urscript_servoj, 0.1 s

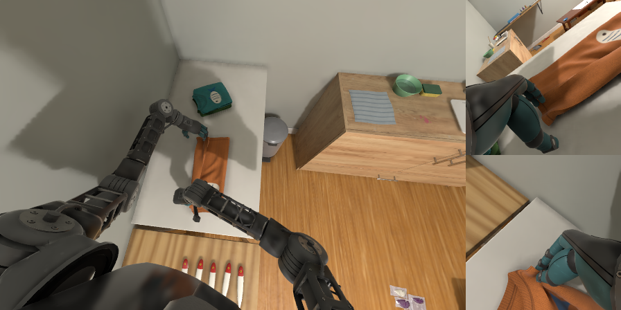R joints 34 -8 -94 77 47 -58 -26, 194 235 32, 6 -14 -99, -37 92 -15, 0, tips 14 39 125, 22 51 126, 4 51 125, -13 47 121. L joints 9 23 10 73 58 -84 -86, 473 380 38, -1 -1 -100, -38 93 0, 69, tips 15 -5 124, 21 -89 125, 4 -89 126, -12 -89 122. Torso joints 496. Base. Camera 209 26 834, 32 17 -93, 47 -88 0
servoj([0.5956, -0.1340, -1.6332, 1.3415, 0.8198, -1.0039, -0.4592]) # right
rq_move(255) # right
set_thumb([0.014, 0.039, 0.125]) # right
set_index([0.022, 0.051, 0.126]) # right
set_middle([0.004, 0.051, 0.125]) # right
set_ring([-0.013, 0.047, 0.121]) # right
servoj([0.1515, 0.4004, 0.1767, 1.2793, 1.0104, -1.4629, -1.5066]) # left
rq_move(72) # left
set_thumb([0.015, -0.005, 0.124]) # left
set_index([0.021, -0.089, 0.125]) # left
set_middle([0.004, -0.089, 0.126]) # left
set_ring([-0.012, -0.089, 0.122]) # left
set_torso([0.496])
set_base([0.000, 0.000, 0.0000])

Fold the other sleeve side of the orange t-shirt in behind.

set_thumb([0.019, 0.075, 0.107]) # right
set_index([0.018, 0.029, 0.115]) # right
set_middle([0.004, 0.041, 0.120]) # right
set_ring([-0.013, 0.048, 0.121]) # right
servoj([0.1505, 0.3980, 0.1799, 1.2815, 1.0165, -1.4639, -1.5084]) # left
rq_move(73) # left
set_index([0.021, -0.088, 0.125]) # left
set_ring([-0.012, -0.089, 0.121]) # left
